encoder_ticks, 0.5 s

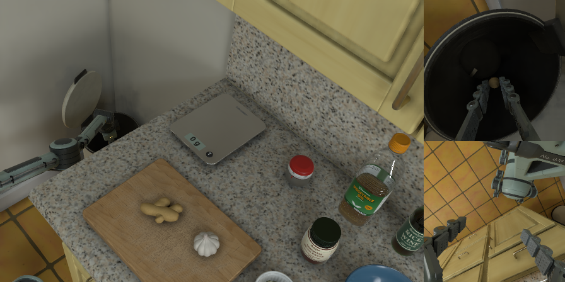R joints 154 45 -101 105 -36 111 -114, 333 -170 920, 0 0 -100, 0 100 0, 116. L joints 70 44 130 37 76 45 124, 354 848 315, 1 31 -95, -45 85 27, 25. Torso joints 33. Camera 647 -410 1860, 6 64 -76, 99 3 11
3799,2561,904,3237,1636,3317,750,116,2843,2550,3523,2472,2914,2565,3464,25,33

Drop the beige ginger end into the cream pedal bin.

3800,2560,904,3235,1637,3319,750,116,2692,2580,3492,2310,3005,2586,3558,46,32
